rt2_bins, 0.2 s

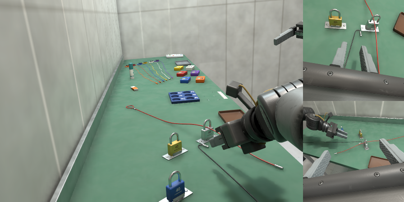R 445 -8 1102, 35 89 -30, 94 -33 11, 110. L 502 313 920, 76 -30 -58, -37 -93 0, 30. Camera 217 826 1215, 67 -68 -31, -73 -68 -8

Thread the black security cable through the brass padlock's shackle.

0 128 128 128 128 128 128 0 133 127 118 128 128 128 186
